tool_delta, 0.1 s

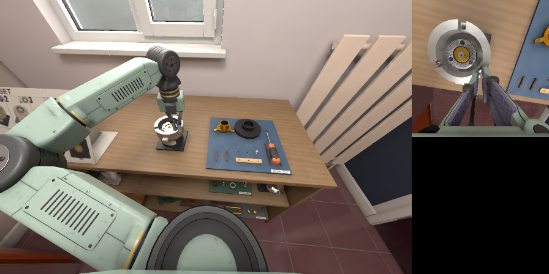R -118 388 407, -1 100 0, 100 1 9, 7. Base. Camera 521, 0 74 67, 100 0 0

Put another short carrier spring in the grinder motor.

R500500505500500500493 B500500500
